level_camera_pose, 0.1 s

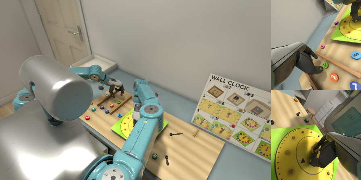R -10 762 638, 1 100 0, -30 1 -95, 10, tips 18 29 106, 18 64 108, 6 44 74. L -143 720 854, 0 100 0, -90 0 -43, 21, tips 15 -22 124, 15 -72 126, 6 -44 74. Base. Camera 801, -3 62 78, 100 4 0
R497691410501600500470501405010t500500500i500500500m500500500 L464680463500600500410500457021t500500500i500500500m500500500 B500500500

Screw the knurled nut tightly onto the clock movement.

R497691410501600500445501416010t500498500i500499500 Lt500501500i500499499
